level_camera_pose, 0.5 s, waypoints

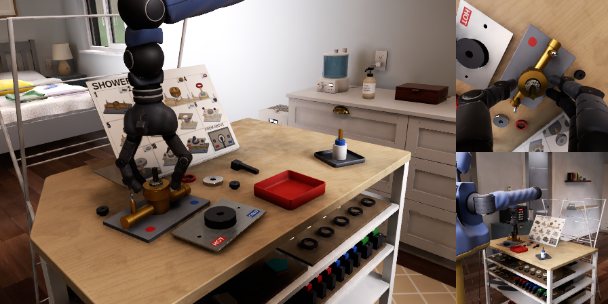R -168 339 787, 0 100 0, -99 0 11, 58, tips 0 -41 177, 15 40 178, -15 40 178. Camera 420, -1 33 94, 100 4 0
R458585447500600500401500511058t500500500i500500500m500500500

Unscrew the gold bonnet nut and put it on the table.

R458585447500600500401500510040t500514498i500489499m500489499
